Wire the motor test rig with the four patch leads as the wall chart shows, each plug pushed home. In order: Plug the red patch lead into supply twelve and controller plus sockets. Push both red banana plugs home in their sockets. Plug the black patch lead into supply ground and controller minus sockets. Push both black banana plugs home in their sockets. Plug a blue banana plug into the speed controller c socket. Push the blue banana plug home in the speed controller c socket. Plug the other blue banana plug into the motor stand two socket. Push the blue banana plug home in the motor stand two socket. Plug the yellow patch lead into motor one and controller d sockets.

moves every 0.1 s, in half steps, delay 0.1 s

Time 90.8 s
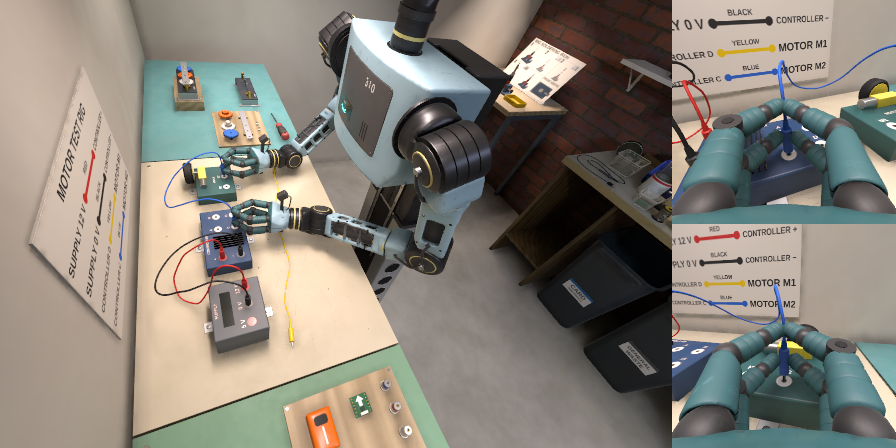C547 R444653438416488447446500584000t519493630i519506631m481511632r481488632e537611503 L463653387401499489489509599000t518505630i519494631m481493631r481514631e579627355

Lt500499498i500506496m500507496r500490496
Lt500508500i500494499m500495499r500499499
Lt500511501i500489501m500491500r500502500
Li500488501m500491500r500503500
Li500492501
Ri500497498 Li500497500m500497500r500501500
hold
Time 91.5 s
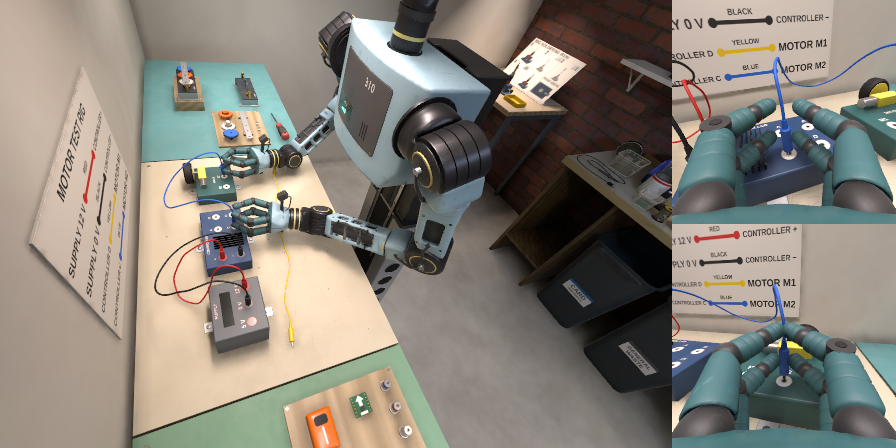C547 R444653438416488447446500584000t519493630i519506631m481511632r481488632e537611503 L464653387401499489489510599017t518516631i519483631m481483631r481517631e579627355

hold
hold
L498496499506500500500
L494492500516500500500
L492490500520500499500
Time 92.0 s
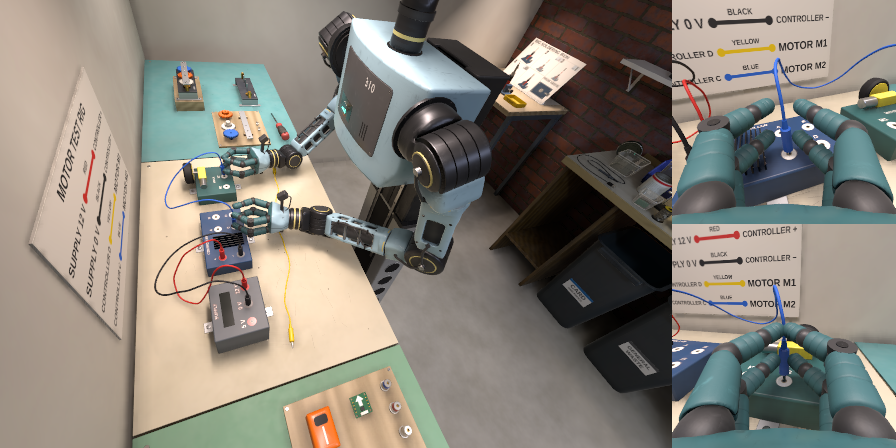C547 R444653438416488447446500584000t519493630i519506630m481511632r481488632e537611503 L463653387401499489489508599017t518516631i519483631m481483631r481517631e579627355

hold
hold
hold
hold
Lt500496500i500504500m500504500r500495500
L501502496
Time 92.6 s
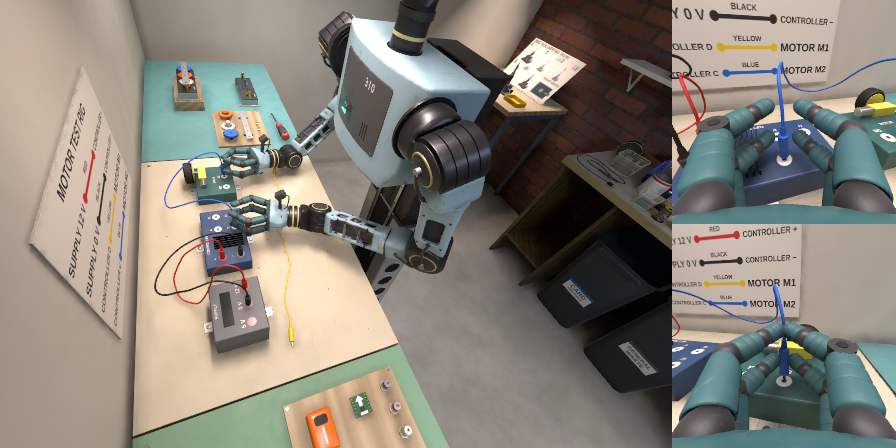C547 R444653438416488447446500584000t519493630i519506630m481511632r481489632e537611503 L462652387401500489489500599017t518516631i519483631m481483631r481517631e579627356

Lt500495500i500504500m500504500r500495500
Lt500495500i500504500m500504500r500495500
L500500498t500496500i500504500m500504500r500499500
Lt500495500i500504500m500499500r500500499
Lt500495500i500504500m500499500r500500499
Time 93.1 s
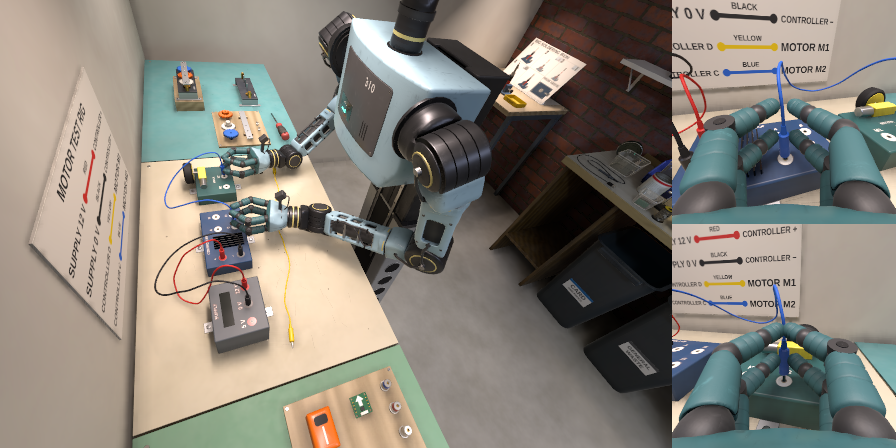C547 R444653438416488447446500584000t519493630i519506630m481511632r481488632e537611503 L463652387401500489489500599005t518510631i519489631m481487631r481513632e579627356

Lt500495500i500504500
Lt500495500i500505500
Lt500494500i500506500
L500502498t500494499i500507499
Lt500497499i500506499
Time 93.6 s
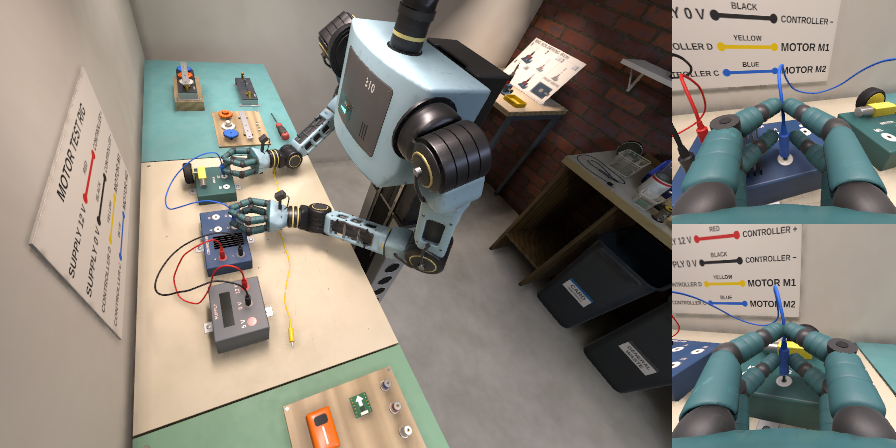C547 R444653438416488447446500584000t519493630i519506630m481511632r481489632e537611503 L462652387401500489489500599000t518506633i519490633m481486631r481514631e579627356

Lt500483491i500523488m500521491r500480491
L500502498t500472481i500539471m500537476r500463476
L500506500t500464471i500548454m500545461r500455461
L502508501r500455461
L502512501t500468474
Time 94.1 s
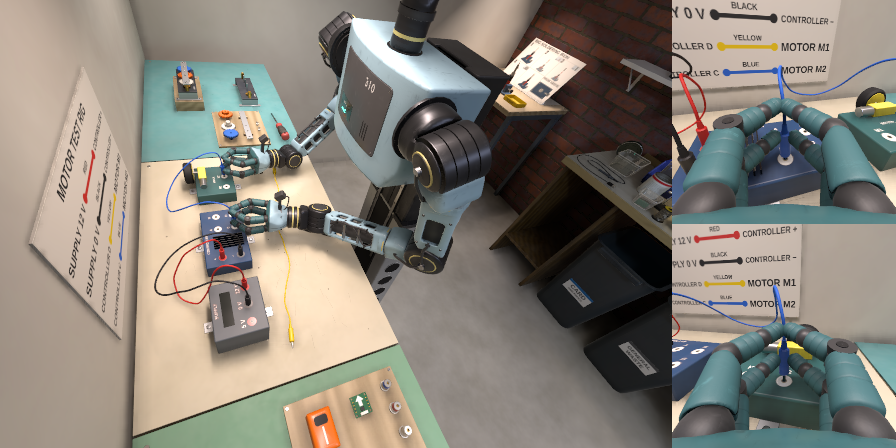C547 R444653438416488447446500584000t519493630i519506630m481511632r481489632e537611503 L462652387401500489489500599000t518501630i519492632m481490630r481511630e579627356

L500514500502500500500t500469475
L500516500m500543462
L500520500
L500522500
R500504498 L500524500
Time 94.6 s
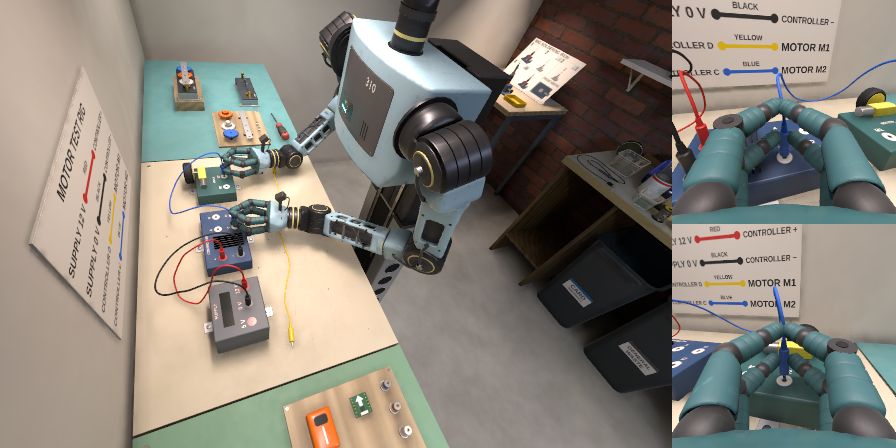C547 R445653438416488447446500584000t519493630i519506630m481511632r481489632e537611503 L463654387401499489489499599000t518501630i519492632m481490630r481511630e577627355

hold
hold
hold
hold
hold
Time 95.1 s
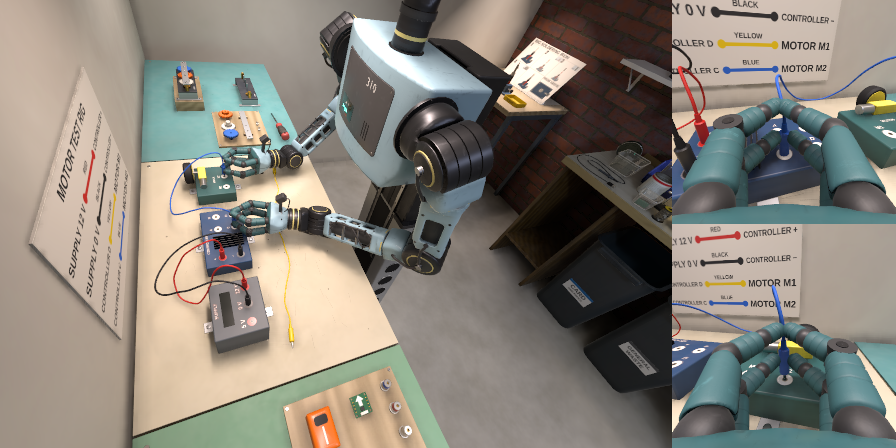C547 R445653438416488447446500584000t519493630i519506630m481511632r481489632e537611503 L463654387401499489489499599000t519501630i519492632m481490630r481511630e577627355

L498508499
L498502499
L498500499
R498502499 L500498498
L500498498
hold
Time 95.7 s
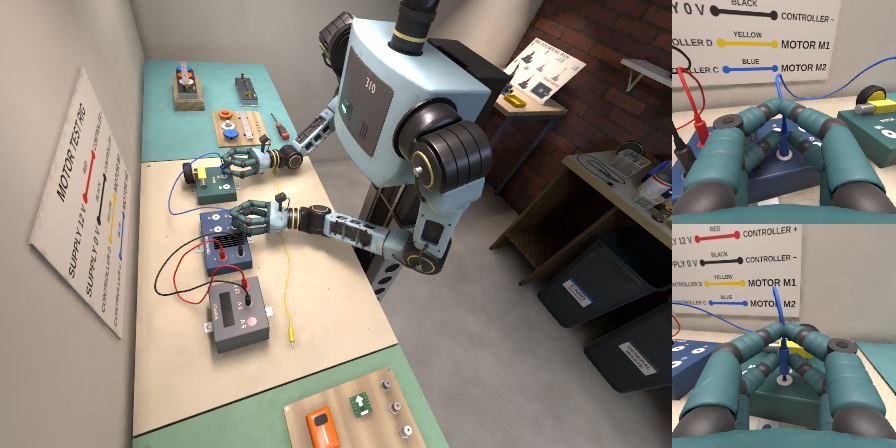C547 R445653438416488447446500584000t519493630i519506630m481511632r481489632e537611503 L463654387401500489489500599000t518501630i519492632m481490630r481511630e578627356

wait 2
Lt500473479i500543461m500540467r500459467
Lt500489491i500526481m500524485r500475485
Lt500511500i500499496m500499498r500500498
Lt500518501i500487499m500490501r500509501
Lt500518502m500489501r500510501
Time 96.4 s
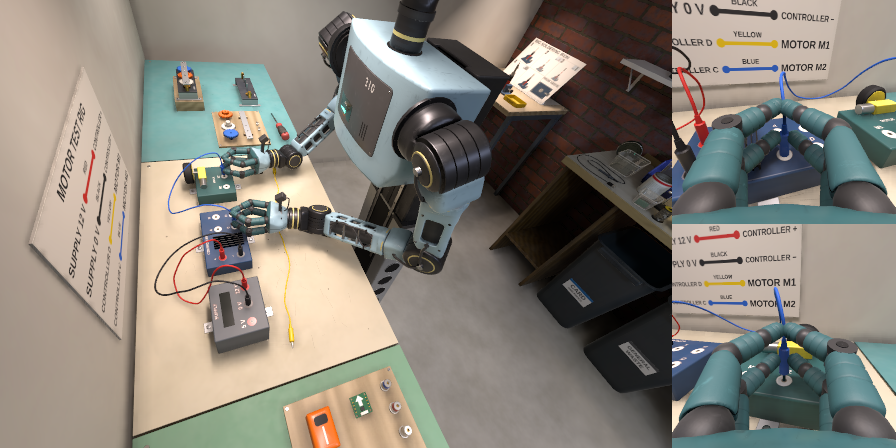C547 R444653438416488447446500584000t519493630i519506630m481511632r481489632e537611503 L463654387401500489489500599000t518504629i519493630m481490630r481512630e578627356

Lt500511502m500489502r500510501
Lm500495501r500505501
Lm500499500r500501500
Ri500497499 L500502500r500499500
hold
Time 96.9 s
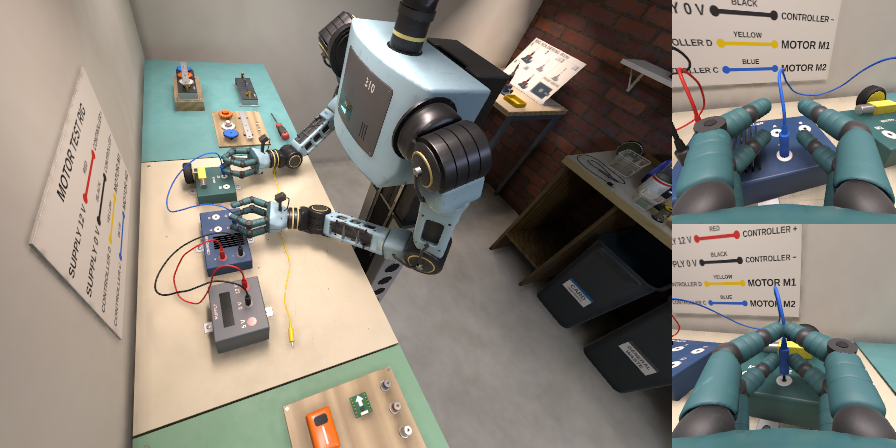C547 R444653438416488447446500584000t519493630i519506630m481511632r481489632e537611503 L462654387401500489489499599024t518521631i519480631m481479631r481522631e578627356

L508500500
L525500502
L558494491507500496500
L592484472524502488500e589464463
L606474454540508479500e613448440
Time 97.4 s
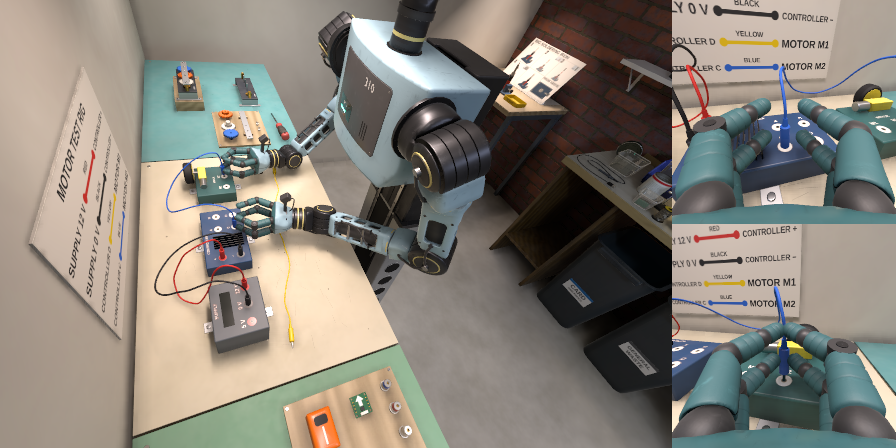C547 R444653438416488447446500584000t519493630i519507630m481511632r481489632e537611503 L470653386401503490489496599025t518521631i519480631m481479631r481521631e585625353

L596464446552516478500
L565454448559526481500
L530446457561534486500
L497440466557542489500e519466404
Ri500496499 L472428472552548493500e477478380
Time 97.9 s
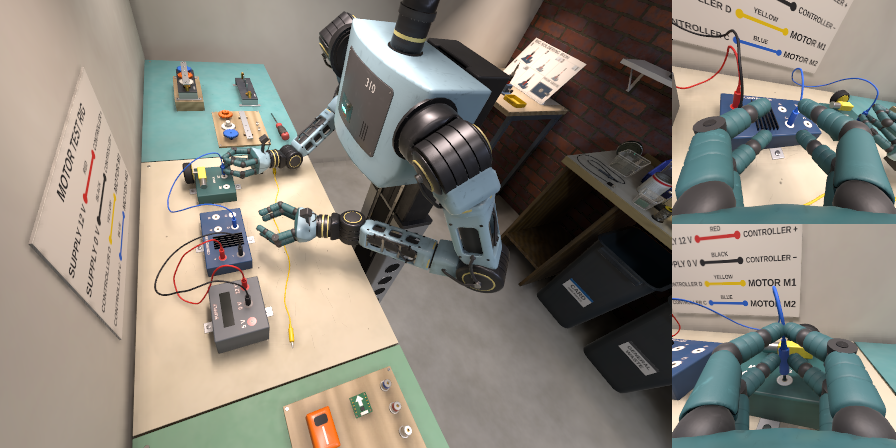C547 R445653438416488447446500584000t519493630i519507630m481511632r481489632e537611503 L483646377402517508502463593025t518521631i519480631m481479631r481521631e600615340

L465424478530540494500e433480344
L473434482496518491500e411480345
L494462485464492487500e427488399
L514490490446474483500
L528506497440464484500
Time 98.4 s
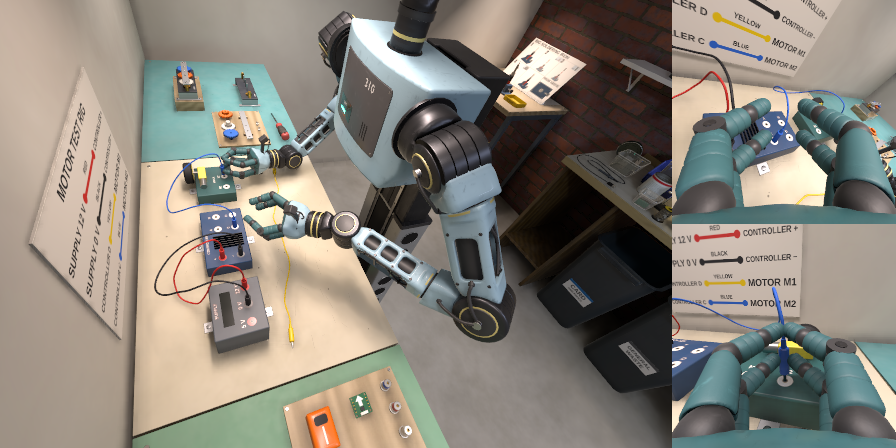C547 R444654438416488447446500584000t519493630i519506631m481511632r481489632e537611503 L478634373406523524512457590025t518521631i519480631m481479631r481521631e589611313

L533512502439460487500
L529512501450466490500
L518508499469478493500
hold
L504502499496496499500
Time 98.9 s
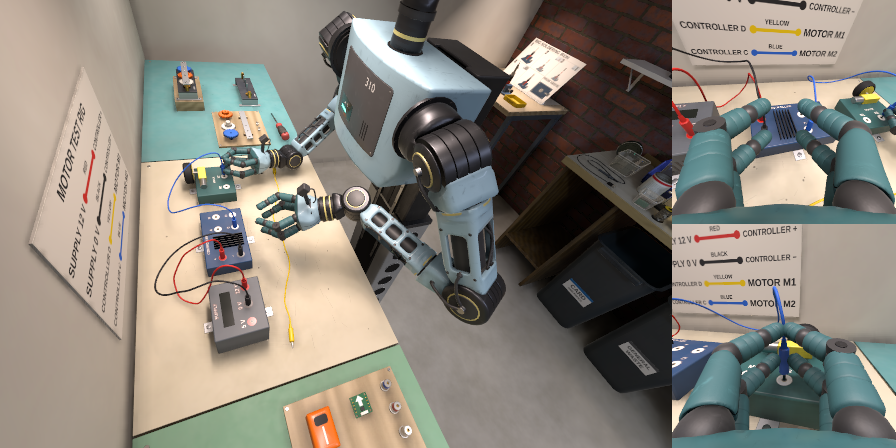C547 R445653438416488447446500584000t519493630i519506631m481511632r481489632e537611503 L483636372406533492489490599025t518521631i519480631m481479631r481521631e590616324

hold
hold
Ri500497498
hold
hold
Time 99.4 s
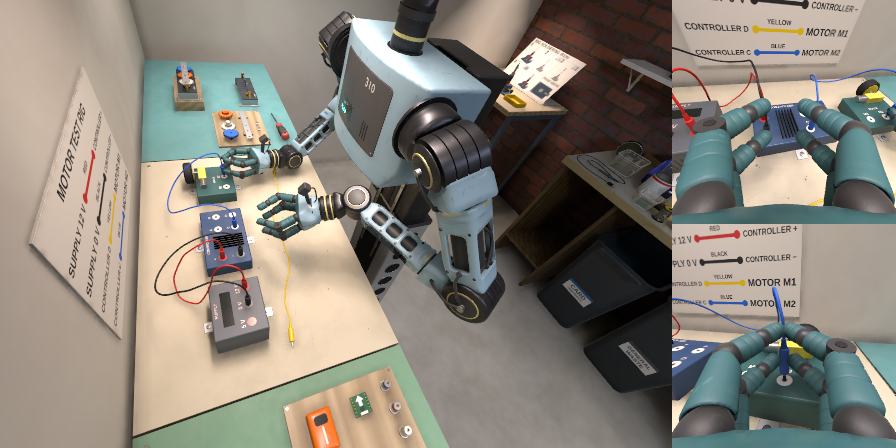C547 R444653438416488447446500584000t519493630i519507630m481511632r481489632e537611503 L484636372406533492488491599025t518521631i519480631m481479631r481521631e590616324

L498502499
L498502500
hold
L498500500
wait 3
R500494500
R500486498502500500500
